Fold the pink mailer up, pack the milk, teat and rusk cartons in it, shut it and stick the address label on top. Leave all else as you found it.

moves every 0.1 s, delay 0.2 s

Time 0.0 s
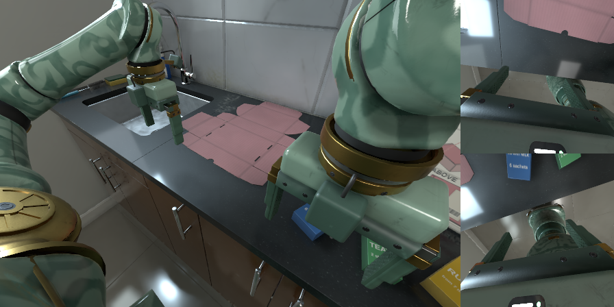C541 R525561278501600500576499435110e583497234 L460568347500600500575500434110e398542322 E541540

hold
B500502500
B499507501
R499500500 L499500500 B498513502
B497520503
B496526504
R499499500 B496532505
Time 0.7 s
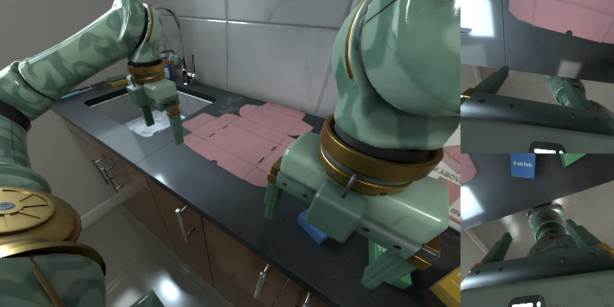C540 R525561278501600500576500435110e583497234 L460568347500600500575500434110e398542322 E541540

B495537505
B494542506
B493545507
B493548507
B493550507
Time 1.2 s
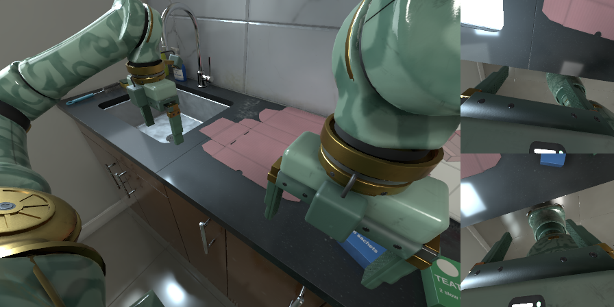C541 R525561278501600500576500435110e583497234 L460568347500600499575500434110e398542322 E541540

B493551507
B493550507
B493549507
B493548507
B494546507
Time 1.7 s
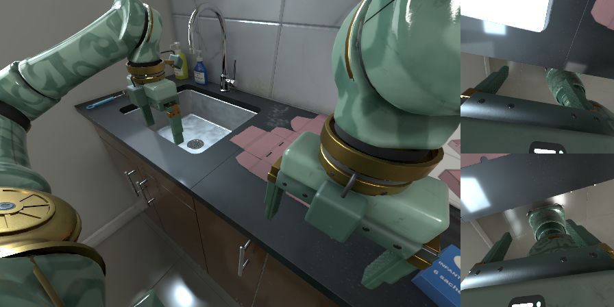C541 R525561278501600500576499435110e583497234 L460568347500600499575500434110e398542322 E541540

B494541506
B495536505
B496532505
B496526504
B497519503
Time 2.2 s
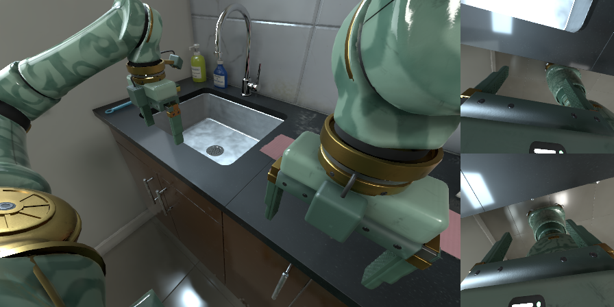C540 R525561278501600500576499435110e583497234 L460568347500600499575500434110e398542322 E541540

B498513502
hold
hold
hold
hold
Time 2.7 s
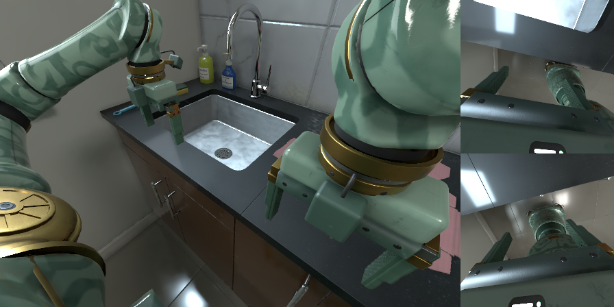C541 R525561278501600500576499435110e583497234 L460568347500600499575500434110e399542322 E541540

hold
R500499499 L500498499
R500495499e497491497 L500494499e500496499
R499488499e493483493 L499489499e499490499
R498482498e492477492 L498482498e500487499
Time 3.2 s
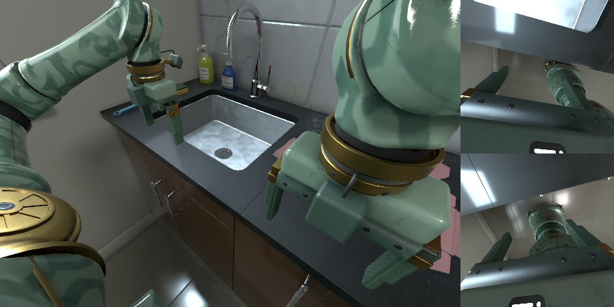C541 R525561278501600500576499435110e583496234 L460568347500600499575500434110e399542322 E541540

R499478498e492475491 L499477499501500499500e501484499
R500473499e492472490 L500474499e501479499
R499473499e492474491 L500473499e501476499
R499478499501500499500e494478494 L500477500e501479499
R500480499e495479495 L500478500e501480499
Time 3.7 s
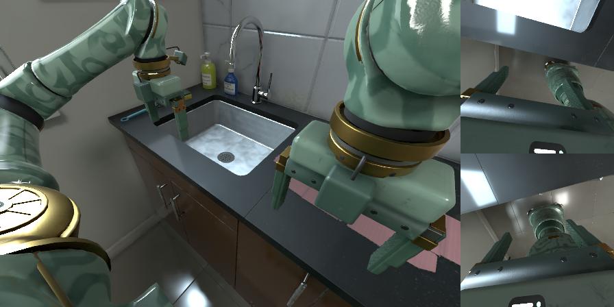C540 R528559281501600500576500435110e583495233 L463567350500600500575500434110e402544325 E541540

R500478500500500500500e495478494 L500478499e501480499
R500478500e495478494 L500478499e501479499
R500479499e495479495 L500479500e501478499
R500479499e495479495 L500478500e500477498
R500479500e495480496 L500478500e500478498
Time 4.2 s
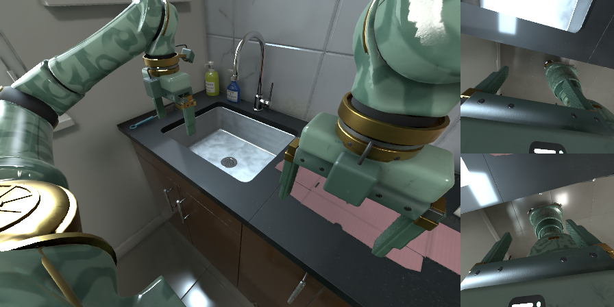C540 R532560286501600501576499435110e583493234 L467567355500600500575500434110e407543329 E541540

R500481500e496481497 L500481499500500500500e500479498
R500481499e496480497 L500481500e500478498
R500479500e496479496 L500479500e500476498
R500478500e496480496 L500478499e500476498
R500481500e497482497 L500480500500500500500e500478498
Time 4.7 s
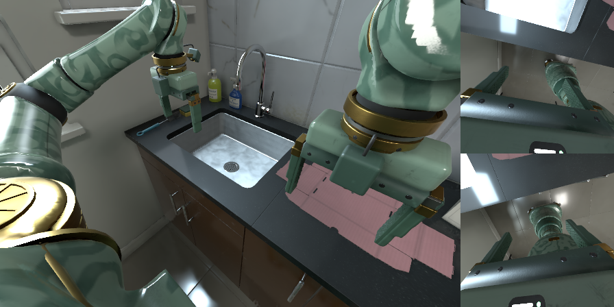C541 R534560289501600501576499435110e584495235 L469567358500600500575500434110e409544331 E541540

R501483500499500500500e497483498 L501482500e500479498
R501486500e498484499 L501486500e499480498
R500491500e499488499 L500491500e499484498
L500497500e500493499
Le500498500
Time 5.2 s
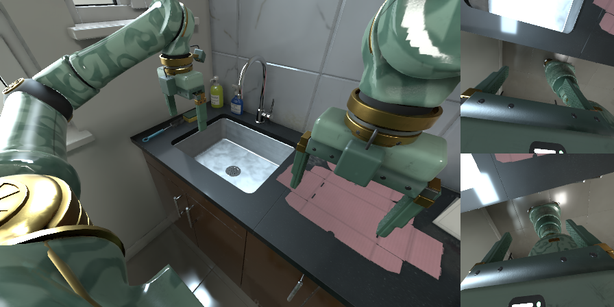C540 R537562292501600500576499435110e584495237 L472569361500600500575500434110e411542333 E541540

hold
L500498499500500500500
hold
E496501
E477508
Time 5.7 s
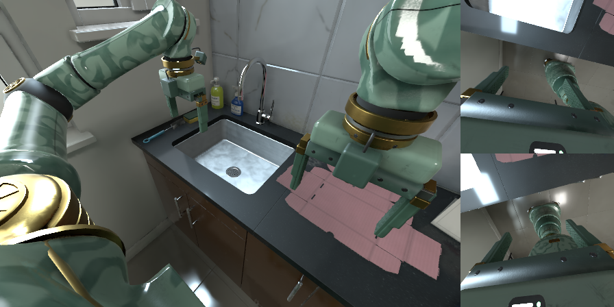C540 R537563292501600500576499435110e584496237 L472570361500600500575500434110e411542333 E541540

E446519
E413531
E389540
E382542
E394538
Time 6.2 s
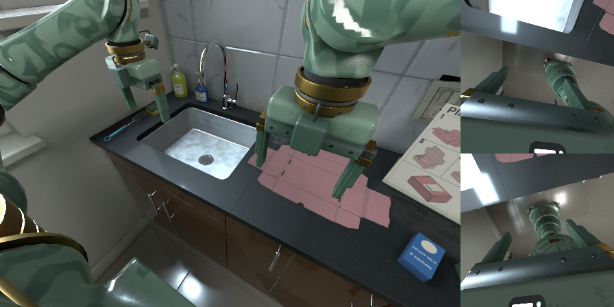C547 R516560301501600500592499461110e577493263 L433567348500600500591500460110e384539302 E523546

E422528
hold
hold
hold
hold
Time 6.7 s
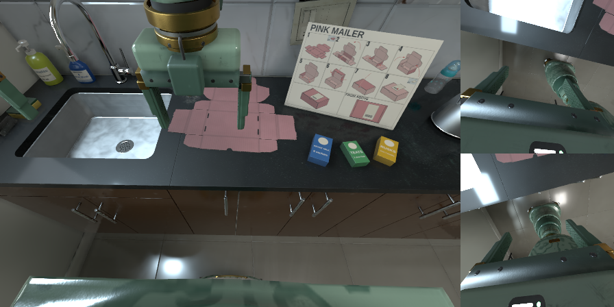C555 R487557304501600501600499499110e558490292 L393564314500600500600500498110e365537253 E500554

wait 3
E493498
E471491
E439481
E406470
E382463
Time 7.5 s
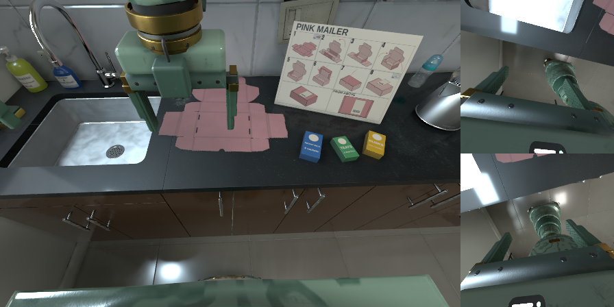C553 R479558301501600501599499510110e551491298 L384565302500600500600500509110e363537238 E494553

E374461
E384464
E410472
E446483
hold
